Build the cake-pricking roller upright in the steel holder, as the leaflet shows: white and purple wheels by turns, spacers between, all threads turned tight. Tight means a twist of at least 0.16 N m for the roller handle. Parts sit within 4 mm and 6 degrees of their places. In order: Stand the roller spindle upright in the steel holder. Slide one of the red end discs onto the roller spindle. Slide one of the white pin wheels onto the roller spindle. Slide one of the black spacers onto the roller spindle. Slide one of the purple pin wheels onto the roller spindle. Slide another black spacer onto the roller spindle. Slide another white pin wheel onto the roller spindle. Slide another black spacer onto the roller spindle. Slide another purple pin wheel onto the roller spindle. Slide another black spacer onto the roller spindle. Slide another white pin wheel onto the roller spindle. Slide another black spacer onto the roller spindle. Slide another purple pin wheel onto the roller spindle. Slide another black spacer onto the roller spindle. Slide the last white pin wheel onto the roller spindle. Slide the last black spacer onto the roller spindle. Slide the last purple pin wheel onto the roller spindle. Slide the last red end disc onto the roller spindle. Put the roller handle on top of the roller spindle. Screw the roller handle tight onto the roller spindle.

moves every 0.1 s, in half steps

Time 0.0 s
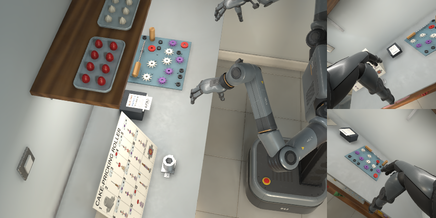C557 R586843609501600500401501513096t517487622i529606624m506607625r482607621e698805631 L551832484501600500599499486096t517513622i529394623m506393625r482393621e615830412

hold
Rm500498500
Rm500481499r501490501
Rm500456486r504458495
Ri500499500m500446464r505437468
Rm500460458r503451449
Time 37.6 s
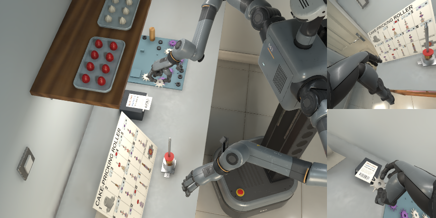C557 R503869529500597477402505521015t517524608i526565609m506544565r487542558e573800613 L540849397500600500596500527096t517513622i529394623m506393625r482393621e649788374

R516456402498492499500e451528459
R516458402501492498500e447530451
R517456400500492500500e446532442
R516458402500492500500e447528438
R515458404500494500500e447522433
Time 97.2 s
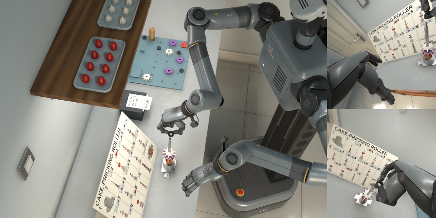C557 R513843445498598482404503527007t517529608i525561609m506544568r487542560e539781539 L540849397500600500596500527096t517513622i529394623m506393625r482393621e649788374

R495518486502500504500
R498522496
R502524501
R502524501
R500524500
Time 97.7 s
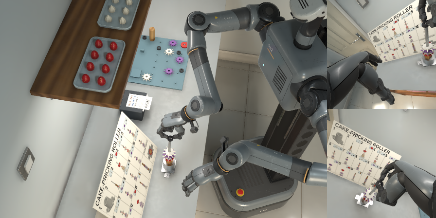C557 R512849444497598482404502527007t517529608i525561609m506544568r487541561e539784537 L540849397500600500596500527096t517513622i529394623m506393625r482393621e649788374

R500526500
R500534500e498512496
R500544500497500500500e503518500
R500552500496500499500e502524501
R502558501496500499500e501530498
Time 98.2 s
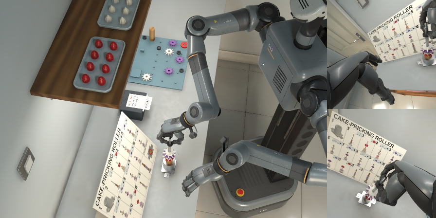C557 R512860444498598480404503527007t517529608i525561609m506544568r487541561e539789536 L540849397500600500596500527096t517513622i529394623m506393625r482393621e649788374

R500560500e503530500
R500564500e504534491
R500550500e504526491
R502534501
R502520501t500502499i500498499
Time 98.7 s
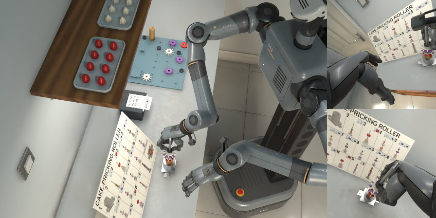C557 R513873444497598479404503526007t517529608i525561609m506544568r487541561e540796534 L540850397500600500596500527096t517513622i529394623m506393625r482393621e649788374

R500510500t501500500i500499500
Rt500499500i500501500
R500500500t500498500i500502500
Rt500497500i501503500
Rt500495500i501507500m500500502r500500502
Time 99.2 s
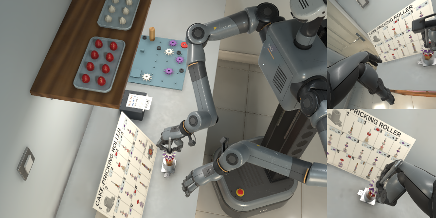C557 R512874444497598479404503526011t517526608i525563609m506544568r487541561e540797534 L540849397500600500596500527096t517513622i529394623m506393625r482393621e649788374

Ri501507500m500500504r500499504
Rm500500505r500499504
Rr500500503
R501488508m500500502r500500502
R506474519m500500501
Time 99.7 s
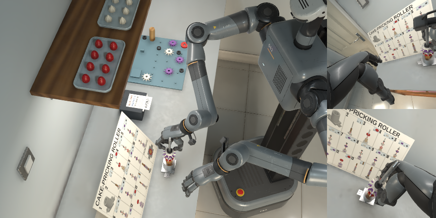C557 R513872445497598479404503527018t517523608i526570609m506543574r487540566e540797535 L540850396500600500596500527096t517513622i529394623m506393625r482393621e649788374

R512474544m500500501r500500501
R519482572500502500500t500499500i500501500e488478566
R515494591500504500500t500495500i500505500e491480576
R507504600501508498500e496488582
R502516604501510498500e502496584
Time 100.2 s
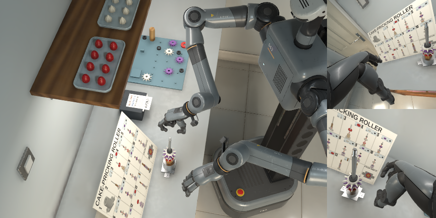C557 R516870467497598479405503531024t517518608i526574609m506543575r487540567e538792553 L540849397500600500596500527096t517513622i529394623m506393625r482393621e649788374

R498520606503512500500e508498583
R495522611504514498500e512492581
R493522610504514498500e518492583
R493522610503514500500e521492578
R494520608503514500500
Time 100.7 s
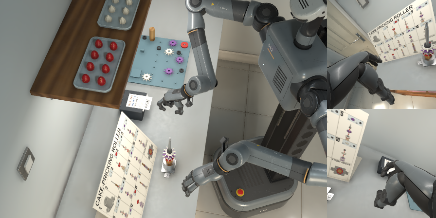C557 R514876497495598482409503542025t517518608i526574609m506543575r487540567e541790575 L540850397500600500596500527096t517513622i529394623m506393625r482393621e649788374

R494522608502514497500
R494520608502514497500e533488572
R494522608503514500500e538486566
R494522608503514500500e541486565
R493522610503514500500e546488562
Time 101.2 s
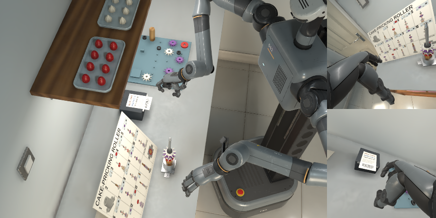C557 R513882526494599484416504554025t517518608i526574609m506543575r487540567e552788595 L540849397500600500596500527096t517513622i529394623m506393625r482393621e649788374

R494520608503512500500e548486556
R499522609504512498500e547482550
R500520607501514498500
R504522608501514498500
R509520609503514500500
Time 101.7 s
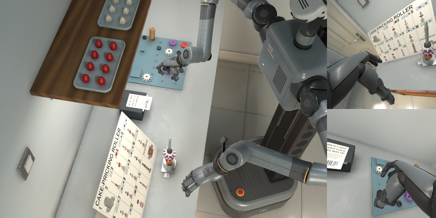C557 R513887556494599487423504564025t517518608i526574609m506543575r487540567e565783609 L540849397500600500596500527096t517513622i529394623m506393625r482393621e649788374

R511520608503514500500
R515520606503514500500
R515532591503512500500
R511548568501508498500
R506554542e489518494
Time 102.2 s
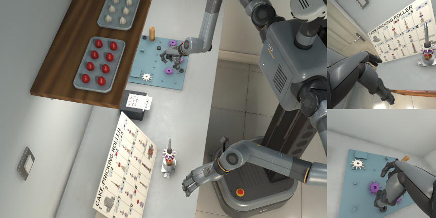C557 R517897580494599489430503571025t517518608i526574609m506543575r487540567e575782615 L540849397499600500596500527096t517513622i529394623m506393625r482393621e649788374

R502548514e477520488
R498530499e482514491
Re494506498
R500500500
R502498501
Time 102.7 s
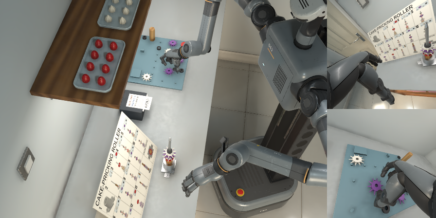C557 R517902580494599489430503571025t517518608i526574609m506543575r487540567e572785614 L540849397500600500596500527096t517513622i529394623m506393625r482393621e649788374

hold
hold
R498514499
R496528499
R497532500500498500500
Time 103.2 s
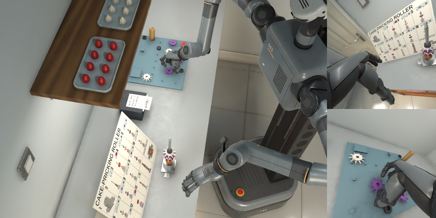C557 R516906580494599489430503571025t517518608i526574609m506543575r487540567e571787613 L540849397500600500596500527096t517513622i529394623m506393625r482393621e649788374

R498526499t500503500i500497500
R500516500t500505500i499495500
R500506500t500505500i499495500
Ri499495500
Rt500502500i499495500
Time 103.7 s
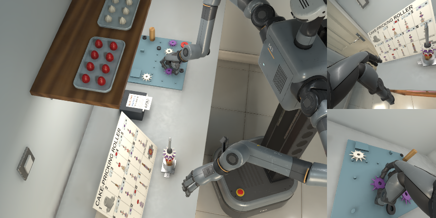C557 R516909580493599489429503571017t517523608i526568609m506543575r487540567e569789612 L540849397500600500596500527096t517513622i529394623m506393625r482393621e649788374

Rt500502500i499495500
Rt500503500i500498500
Rt500503500i500501500
Rt500500499i500498499
R500504500t500502499i499495498m500500497r500500497
hold
R500500500m500500497r500500497
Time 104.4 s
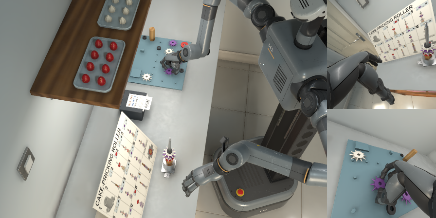C557 R516909580494599489429503571014t517525607i526566609m506544572r487540564e569789612 L540849397500600500596500527096t517513622i529394623m506393625r482393621e649788374

R502492501m500500497r500500497
R500478500m500500497r500500497
R498456499m500500497r500500497
R499440492500498500500
R495436464500494500500m500500497r500501498
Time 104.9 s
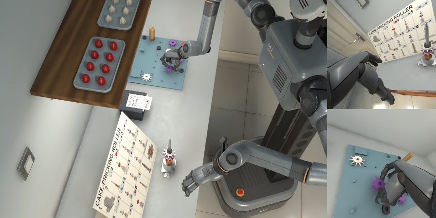C557 R516900580494599489429503570014t517525608i526566609m506544568r487540560e573784614 L540849397500600500596500527096t517513622i529394623m506393625r482393621e649788374

R486438432500488500500
R480448413500484500500
R479454404500484500500m500501499r500501499
R480456403500484500500
R480456403500482500500
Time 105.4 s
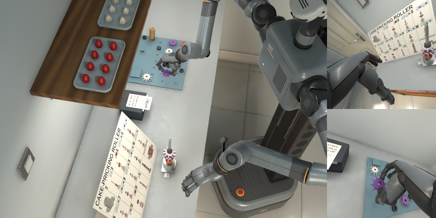C557 R511886557495599489420503560014t517525608i526566609m506544565r487542558e568783611 L540849397500600500596500527096t517513622i529394623m506393625r482393621e649788374

R485456404500482500500e458496466
R486454402500482500500
R489454402500482500500
R495454404500482500500
R499454404500482500500
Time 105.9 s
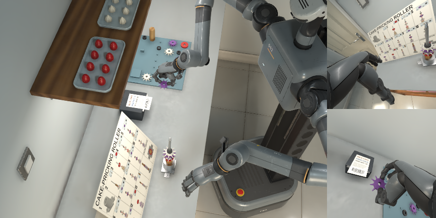C557 R508874531497599488411503546014t517525608i526566609m506545565r487542558e557782601 L540849397500600500596500527096t517513622i529394623m506393625r482393621e649788374

R500452403500482500500e460490453
R505452404500482500500e461486446
R507452403500482500500
R509454404500482500500
R510452403500482500500
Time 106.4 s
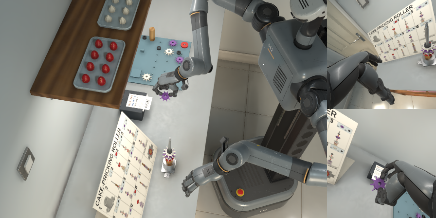C557 R509861505499599488405503531014t517525608i526566609m506545565r487542558e547780587 L540849397500600500596500527096t517513622i529394623m506393625r482393621e649788374

R512452404498482499500e471484441
R511452406498482499500e475480439
R510452403499482502500e477482433
R510450403499480502500e481484431
R511452406500482500500e485486434
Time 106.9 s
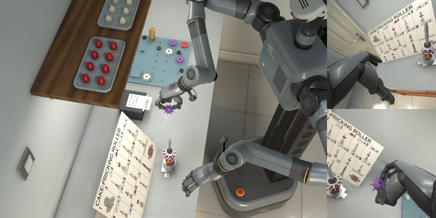C557 R512848478501599488401503514014t517525608i526566609m506545565r487542558e541776570 L540849397500600500596500527096t517513622i529394623m506393625r482393621e649788374

R510456410500482500500e489486432
R505468419500486500500
R503480430498492499500
R502492444
R499500457
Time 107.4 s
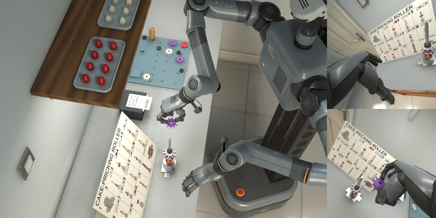C557 R513841457503599488400503503014t517525608i526566609m506545565r487542558e538774553 L540849397500600500596500527096t517513622i529394623m506393625r482393621e649788374

R500502477
R500500493
R500500500499500502500t501503498
R500500503
hold
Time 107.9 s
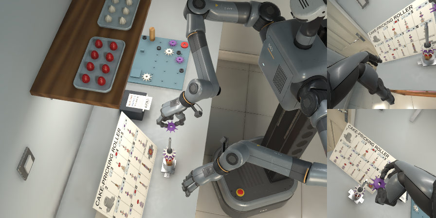C557 R513841454502599488400503503014t517525608i526566609m506545565r487542558e538775550 L540849397500600500596500527096t517513622i529394623m506393625r482393621e649788374

R500500497
R498500483500502497500
R497502470498502496500
R496504462496502495500e502502464
R497506460496502495500
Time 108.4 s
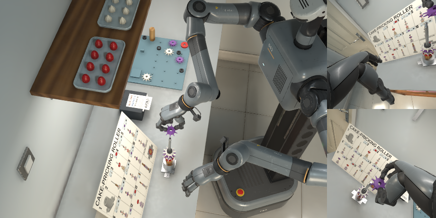C557 R513842449505599486400506505014t517525608i526566609m506545565r487542558e538776545 L540849397500600500596500527096t517513622i529394623m506393625r482393621e649788374

R496510472497502498500
R498518486
R500524497
R500526500
R500528500
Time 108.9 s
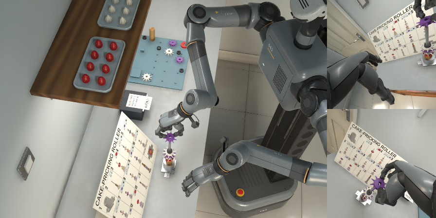C557 R512847445506599485400507505014t517525608i526566609m506545565r487542558e538779541 L540849397500600500596500527096t517513622i529394623m506393625r482393621e649788374

R500528500
R500532500497500500500
R502540501496500499500
R500550503494500498500e499522502
R499558502493500500500
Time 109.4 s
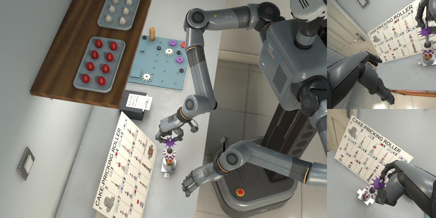C557 R512857445507598482400508505014t517525608i526566609m506545565r487542558e538785541 L540849397500600500596500527096t517513622i529394623m506393625r482393621e649788374

R500562500496500499500
R503564500
R500548500
R500532500t501502499i500497499
R500514500t500501500i500499500
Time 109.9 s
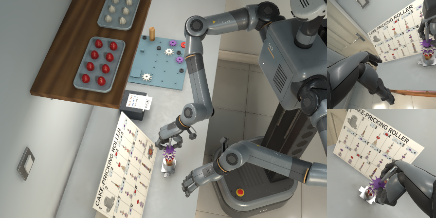C557 R512871444507598481400508505014t517525608i526566609m506545565r487542558e539793540 L540850397500600500596500527096t517513622i529394623m506393625r482393621e649788374

R502506501t500499500i500501500
Rt500498500
Rt500497500i500503500
Rt500494500i501507500m500499504r500499503
Ri501507500m500500506r500499505
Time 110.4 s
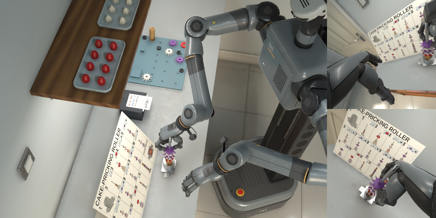C557 R513872445507598480400508505019t517521608i526570609m506544566r487542559e539793540 L540849397500600500596500527096t517513622i529394623m506393625r482393621e649788374

Rm500500507r500499506
Rm500500505r500499505
R499492504m500500503
R500480513m500500502r500500502
R503474530
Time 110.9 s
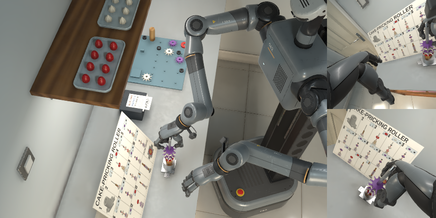C557 R513870446507598481400508505025t517518608i527575609m506544574r487540566e538792541 L540849397500600500596500527096t517513622i529394623m506393625r482393621e649788374

R504480558
R505488581500502500500t500505500i500495500e495482574
R505500594500504500500t500505499i499495499e500480580
R505508596500506500500t500501500i500499500
R506516599502506501500t500501499i500497499
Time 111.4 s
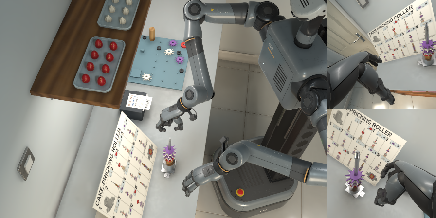C557 R514868467506598480401508508019t517522607i526571609m506544575r487540566e538788561 L540849397499600500596501527096t517513622i529394623m506393625r482393621e649788374

R506524602503508500500t501507498i500491497m500500498r500500498
R505524604503508500500t500501500i500499500m500500501r500500501e520494577
R505524604503508500500m500500501r500500501e525490576
R505524604503508500500e531492576
R507524605503510500500e535496576
